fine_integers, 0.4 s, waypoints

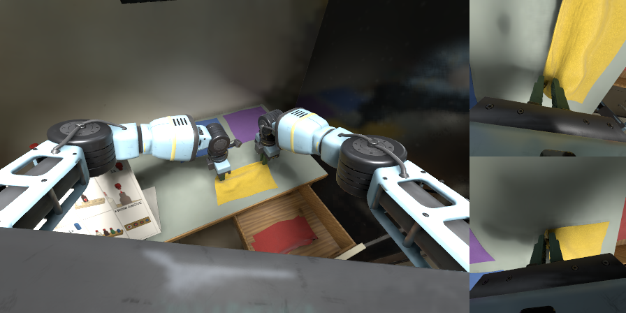R 599 -76 831, 1 0 -100, -88 -48 0, 8. L 508 96 829, -1 -1 -100, -88 -48 1, 16. Base. Head 5 50. Camera 129 7 1407, 64 6 -77, 9 -100 0
59881,-7638,83059,-27011,15991,-71,838,50793,9597,82894,26888,-15997,1,1588,0,0,0,885,8719

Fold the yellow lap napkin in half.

59860,-7619,83086,-27021,15985,-71,4038,50774,9602,82890,26876,-16004,-2,4084,3,0,0,876,8716
